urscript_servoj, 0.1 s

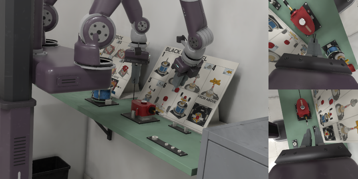R joints 26 21 26 111 59 45 12, 406 -210 190, 21 57 -79, 97 -6 22, 16. L joints -26 21 33 96 1 30 67, 393 27 144, -1 0 -100, -66 75 0, 2. Torso joints 710. Base. Camera -615 -1272 511, 59 77 -24, 80 -59 8
servoj([0.4591, 0.3617, 0.4529, 1.9337, 1.0338, 0.7789, 0.2056]) # right
rq_move(211) # right
servoj([-0.4487, 0.3684, 0.5780, 1.6811, 0.0098, 0.5196, 1.1634]) # left
rq_move(248) # left
set_torso([0.710])
set_base([0.000, 0.000, 0.0000])

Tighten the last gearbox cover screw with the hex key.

servoj([-0.4505, 0.3709, 0.5747, 1.6799, 0.0077, 0.5219, 1.6898]) # left
rq_move(255) # left
